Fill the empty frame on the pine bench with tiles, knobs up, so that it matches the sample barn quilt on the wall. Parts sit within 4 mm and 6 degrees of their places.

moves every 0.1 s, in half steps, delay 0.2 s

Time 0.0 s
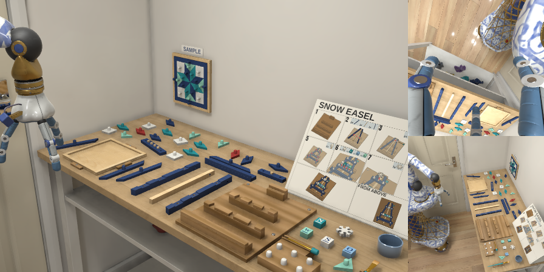C522 R403613494499600500431499572142t500418647i571541647m429541647e329519487

hold
R504500498500504500500t500506500i495497500m505497500
R509502493500510500500t500512500i490494500m510494500
R519506483500522500500t500511500i490494500m510494500
R532512474500538500500t500509499i491495499m509495499
R545516465500552500500t500506500i491495500m509495500
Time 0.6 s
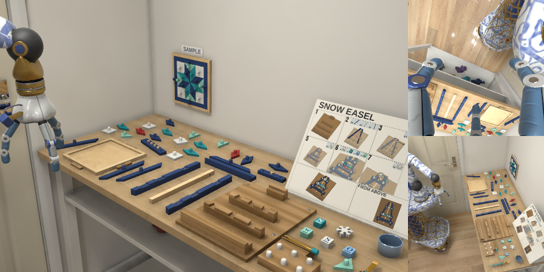C522 R405614492499600500437499578125t500429647i561535647m439535647e331519487

R553520458500560500500t500505500i490495500m510495500
R557522456500566498500t500506500i490494500m510494500
R557522454500568498500t500507500i490494500m510494500
R557524454500568498500t500508500i490494500m510494500
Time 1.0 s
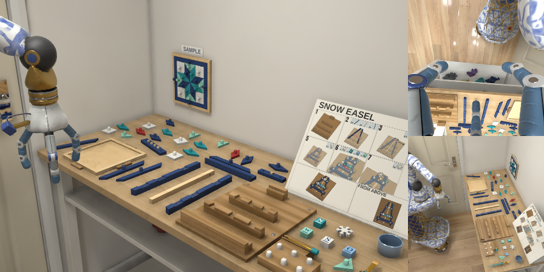C522 R414617486499600501468499595106t500436647i551530647m449530647e339520487

R558526452500566498500t500508500i490494500m510494500
R557528454500566498500t500508500i490494500m510494500
R557528454500568500500t500508500i490494500m510494500
R555532456500566500500t500508500i489494500m511494500
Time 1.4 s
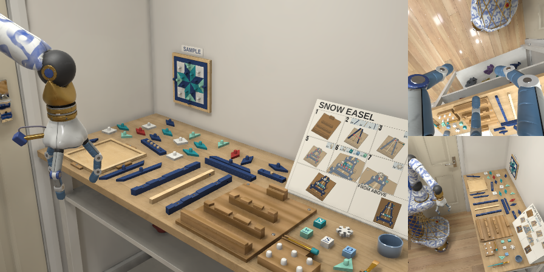C522 R427623475499600501523499597077t500447647i538522647m462522647e356523486

R553534460498560498500t500511500i489494500m511494500
R545534465498552498500t500512500i489494500m511494500
R536534472500542498500t500512500i495497500m505497500
R523532480500530498500t500512500i496497500m504497500
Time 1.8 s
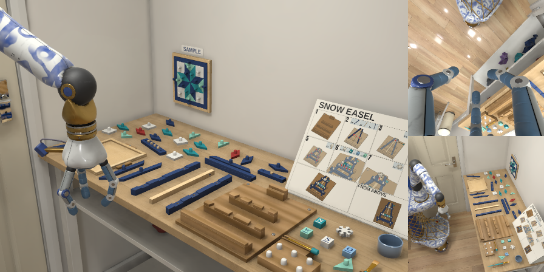C522 R437629467499600501559500581053t500458647i527515647m473515647e367528485

R513526489500516498500t500512500
R504516496t500506498i489494496m511494496
Rt500502500i499500500m501500500
R500500500498500500500t500504499i497498499m503498499
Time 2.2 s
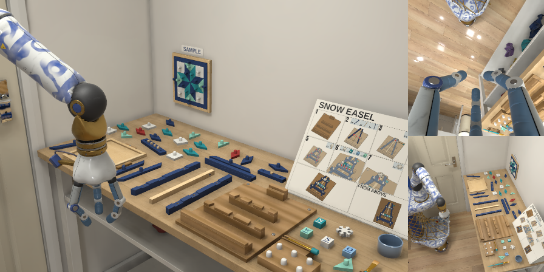C522 R442636464500600501573499568031t500474646i519511646m481511646e375532484

Rt500502500i504502501m496502501
R500500500500500500500t500501501
Rt500500501i503502501m497502501
hold
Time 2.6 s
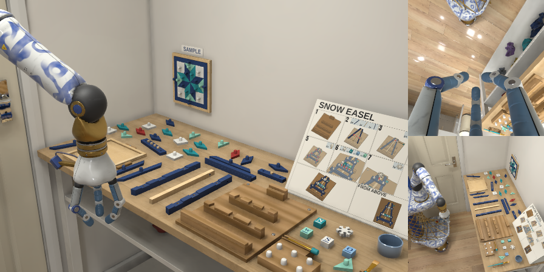C522 R442636464500600501573500568029t500476646i519511646m481511646e375532484

B501499500
B505497500
B511495501
B517492502
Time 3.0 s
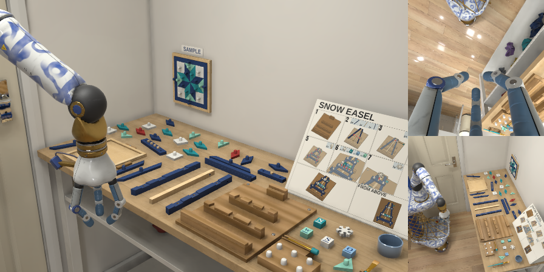C522 R442636464500600501573499568031t500476647i521512647m479512647e375532484

B522489502
B527487502
B532485502
B536482503
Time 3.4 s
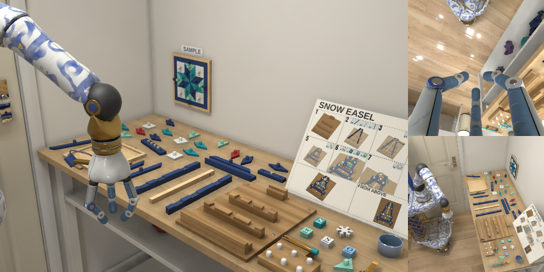C522 R452636467500600501573499569031t500476647i521512647m479512647e385532487

B540480503
B543479503
B546478504
B548476504
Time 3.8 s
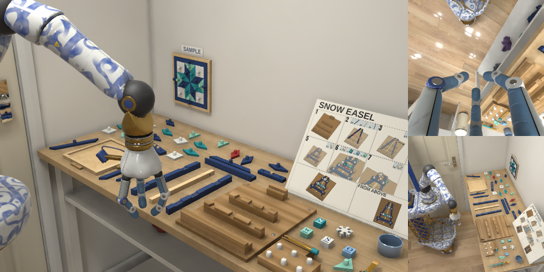C522 R469636474500600501572499569031t500476647i521512647m479512647e402532493

B549476504
B550475504
B550475504
B550476504
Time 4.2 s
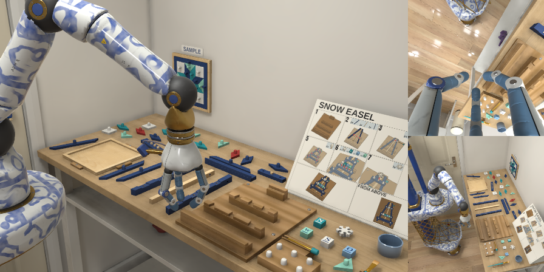C522 R491636483500600501571499570031t500476647i521512647m479512647e423532501

B549477504
B547477503
B544478503
B540480503
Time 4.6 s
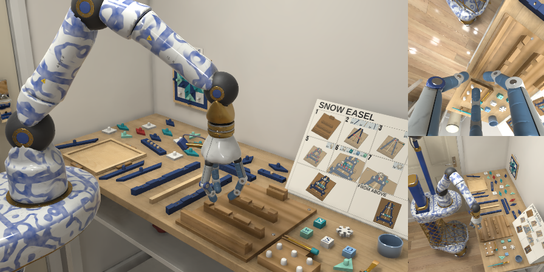C522 R513636491500600501570499571031t500476647i521512647m479512647e445532509

B537482503
B533484503
B529486502
B523488502
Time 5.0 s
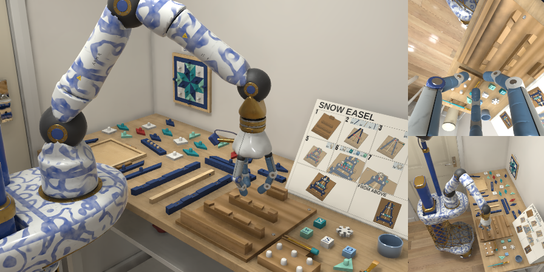C522 R529636498500600501570499572031t500476647i521512647m479512647e461532515

B518491501
B512494501
B507497501
hold
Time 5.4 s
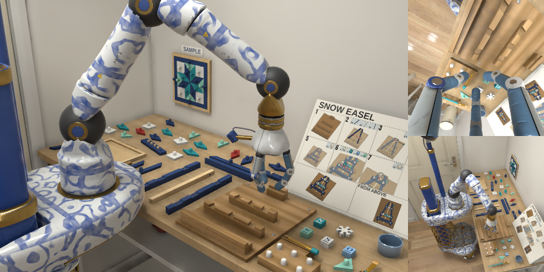C522 R538636502500600501570499572031t500476647i521512647m479512647e469532518

hold
hold
R506502496500506500500
R515504491500514500500
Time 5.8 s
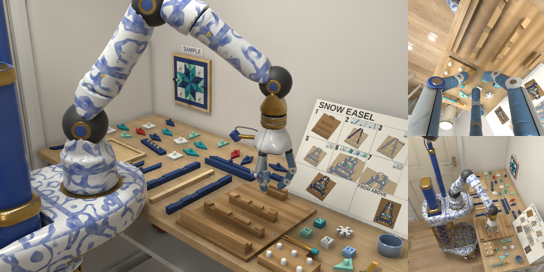C522 R538636502500600501569499572031t500476647i521512647m479512647e470532519

R527508482500528500500
R538512475500542500500
R550518467500556500500
R557520464500564500500
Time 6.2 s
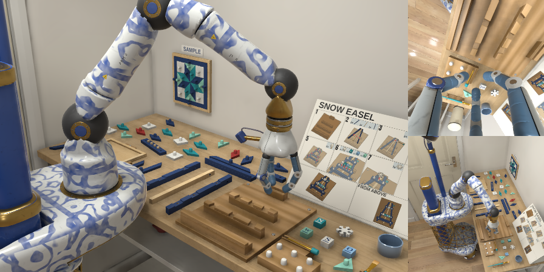C522 R543637499500600501582500557031t500476647i521512647m479512647e475536518

R561522460500566498500
R563524460500566498500
R563526460498568498500
R563528458498568498500
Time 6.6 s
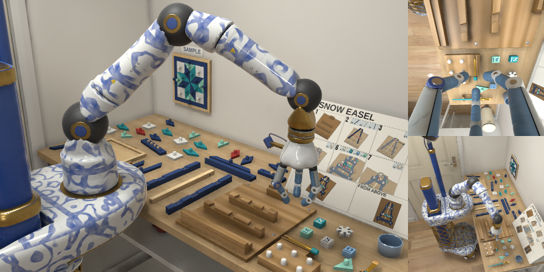C522 R554641492500600501598500520031t500476647i521512647m479512647e484543518

R561528458500568498500
R561530460500566498500
R559534462500562498500
R555536466500558498500
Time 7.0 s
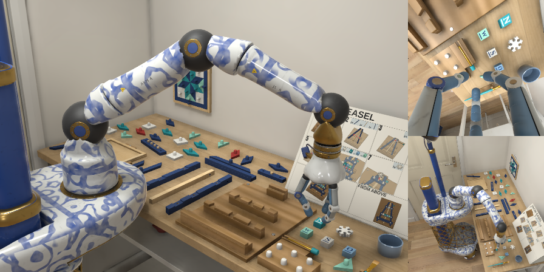C522 R569648483499600500594501466031t500476647i521512647m479512647e498562514

R544536469500550498500
R534536476498538498500
R521530485498524498500
R513522493500512498500
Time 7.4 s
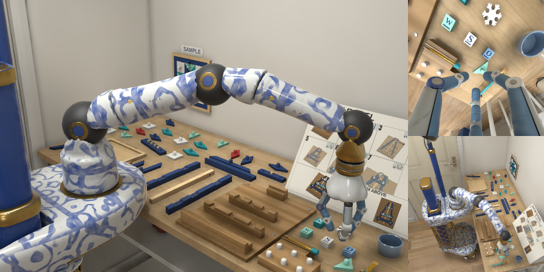C522 R578654477499600500578501437031t500476647i521512647m479512647e504576508

R504512496
hold
hold
hold
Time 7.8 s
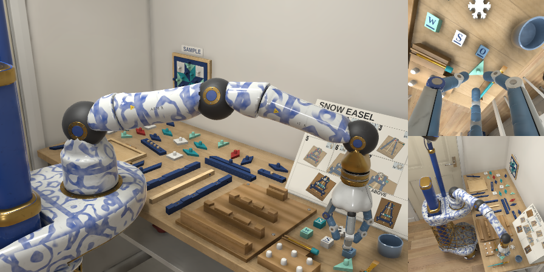C522 R580659476500600500572500431031t500476647i521512647m479512647e506583505

hold
R502514498t500503500i497498500m503498500
R504530496t500506500i495497500m505497500
R504542494
R504542494500500498500t500506500i495497500m505497500
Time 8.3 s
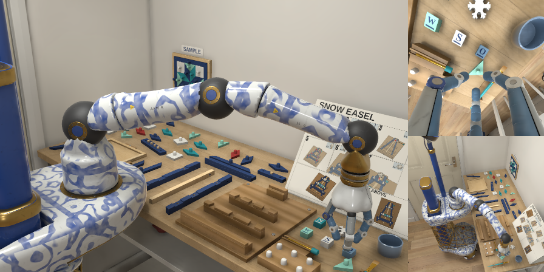C522 R580659476500600500572500431030t500477647i520512647m480512647e506584505

R502540496t500505500i495497500m505497500
R502532498t500505500i495497500m505497500
R502522500t500505500i495497500m505497500
R500512500t500505500i495497500m505497500
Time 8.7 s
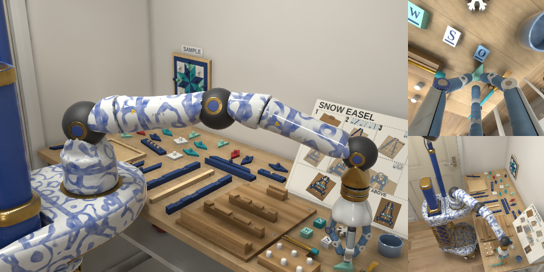C522 R581669475500600500572500431014t500485647i513508647m487508647e507590504

R500504500t500501499i499499499m502499499
Rt500504497i495497496m506497496
R500502500t500507496i490495494m510494494
Ri491495495
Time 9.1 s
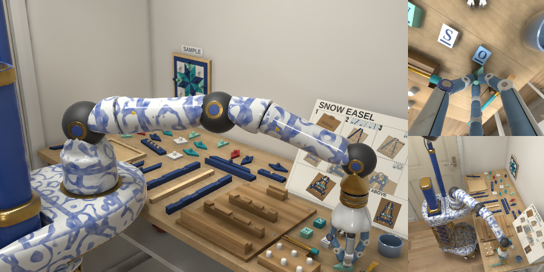C522 R581671475500600500572500431009t500488647i511506648m489506648e507591504

Rm509495495
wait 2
R500486500
R500470502
R496444506
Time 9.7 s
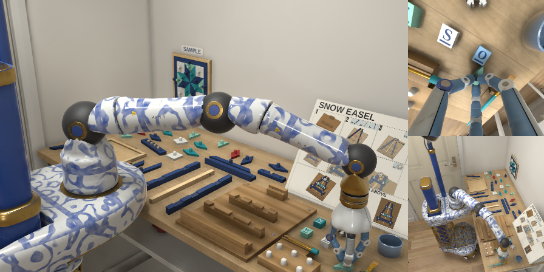C522 R581671474500600500572500431008t500489646i511506646m489506647e507591504

R489428513498496500500
R467422538498488500500
R441430564500482502500
R422442585500476502500
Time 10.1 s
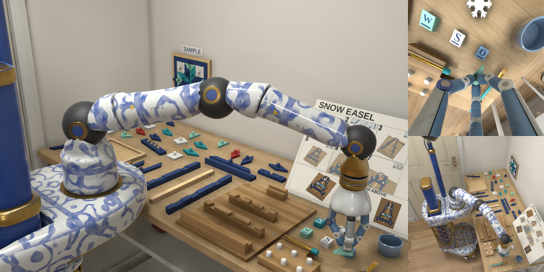C522 R578657478501600500575499433008t500489646i511506646m490506647e504577509

R415456592500472502500
R411466596500470502500e433402569
R409472600500470504500
R407478600500472504500
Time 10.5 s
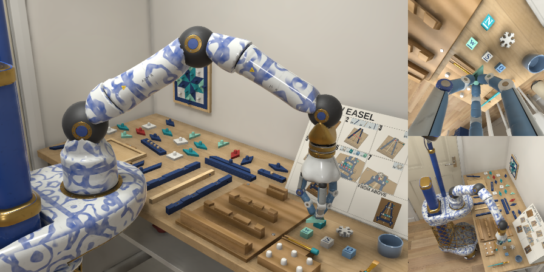C522 R561648496502600500586498449008t500489646i511506646m490506647e491551524

R407480598500472502500
R407484596500470502500
R405486598500470504500
R403488597500470504500
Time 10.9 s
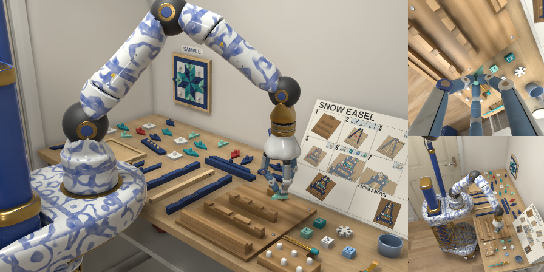C522 R541643516502600500595498468008t500489646i511506646m490506647e474536533

R403490595502470504500
R401492593502470502500
R401494593500470502500
R399496591500470502500i491496496m509494495
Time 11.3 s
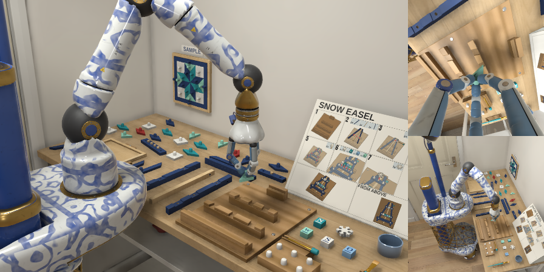C522 R521641536501600500599499489008t500489646i511506646m490506647e457527535

R397498591500470504500
R396498589500470502500
R396498587502470502500
R394500585502470502500
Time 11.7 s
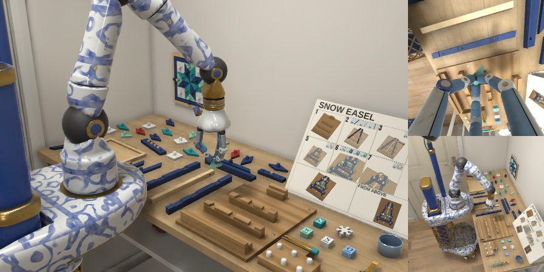C522 R499641554501600499599499510008t500489646i510506647m489506647e443522533

R392502585500470502500
R390504584500470502500
R388506582502470502500
R388508580502470504500
